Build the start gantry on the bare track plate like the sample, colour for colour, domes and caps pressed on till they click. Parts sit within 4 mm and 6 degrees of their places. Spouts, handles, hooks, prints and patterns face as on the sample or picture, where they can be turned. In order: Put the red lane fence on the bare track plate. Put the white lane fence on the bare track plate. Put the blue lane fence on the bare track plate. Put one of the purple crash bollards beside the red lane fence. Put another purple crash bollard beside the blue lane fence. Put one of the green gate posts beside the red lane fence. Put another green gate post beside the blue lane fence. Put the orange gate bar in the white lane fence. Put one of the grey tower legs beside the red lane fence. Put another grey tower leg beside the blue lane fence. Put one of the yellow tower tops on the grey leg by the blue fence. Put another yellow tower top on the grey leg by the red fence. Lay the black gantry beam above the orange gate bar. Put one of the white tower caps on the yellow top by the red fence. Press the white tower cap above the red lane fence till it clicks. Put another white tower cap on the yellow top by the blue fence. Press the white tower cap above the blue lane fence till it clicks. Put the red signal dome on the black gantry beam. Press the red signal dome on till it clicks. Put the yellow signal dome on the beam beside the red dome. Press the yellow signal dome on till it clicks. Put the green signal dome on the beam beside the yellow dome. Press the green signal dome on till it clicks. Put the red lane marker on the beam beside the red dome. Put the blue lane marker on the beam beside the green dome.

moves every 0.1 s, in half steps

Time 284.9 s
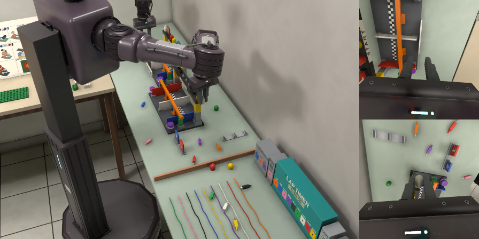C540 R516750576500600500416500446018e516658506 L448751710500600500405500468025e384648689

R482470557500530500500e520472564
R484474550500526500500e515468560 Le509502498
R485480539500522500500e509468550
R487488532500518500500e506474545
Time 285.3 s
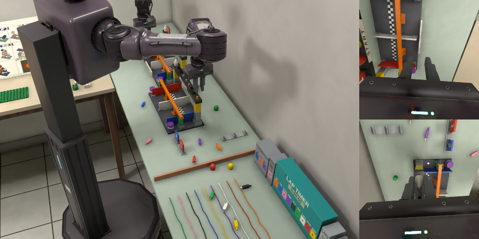C540 R513744587500600499407500464018e519651518 L448751710500600500405500468025e384649689

R490500520500512500500e504484530
R495512509e503492519
R498510501502502501500e501500513
hold
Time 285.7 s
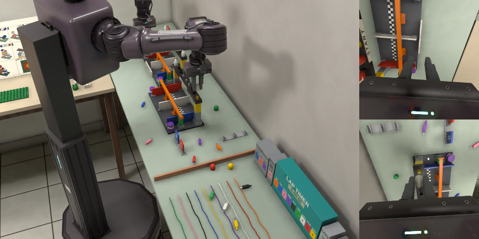C540 R512745591500600499405500469018e520649523 L448751710500600500405500468025e384648689

hold
R499500498
R499502498
R499520498
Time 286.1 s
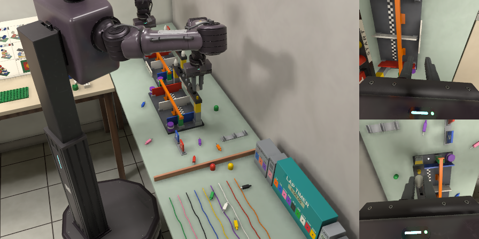C540 R512746590500600500405500469018e520649523 L448751710500600500405500468025e384648689

R499536498
R499534498
R501524498
R499518498
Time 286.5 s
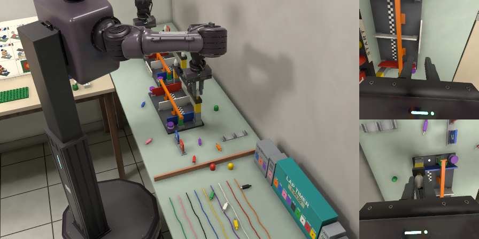C540 R512753590500600500405500469018e520652524 L448751710500600500405500468025e384648689

R499514498
R499506498
hold
hold
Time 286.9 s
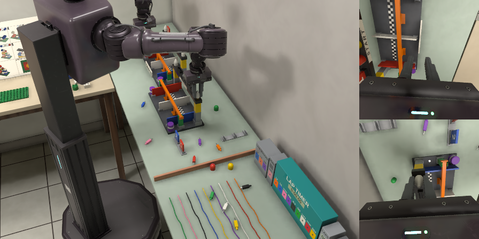C540 R512755590500600500405500469018e520653524 L448751710500600500405500468025e384648689

hold
R499506498
R499514498
R497516497
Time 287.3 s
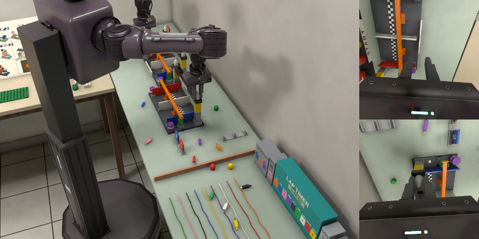C540 R512757590500600500405500469018e520654525 L448751710500600500405500468025e384648689

R496512499
hold
R499512498
hold
